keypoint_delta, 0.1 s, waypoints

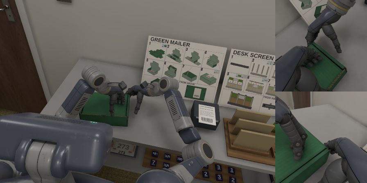R 13 771 741, -44 87 -23, -47 0 88, 96, tips 15 -12 123, 21 106 124, 4 106 125, -13 107 122, -28 103 103. L -47 721 665, 11 97 -23, -39 -17 -90, 79, tips 16 -1 125, 22 -95 125, 4 -94 125, -12 -89 122, -28 -89 109. Base. Camera 1568, 4 68 73, 100 -6 0

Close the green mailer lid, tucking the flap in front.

R530490499500501502500499502t500502501i500497501m500498500r500497500l500499500 L495475499502501506498499498t499499500i499502500m500501500r500496500l500494498 B500500500
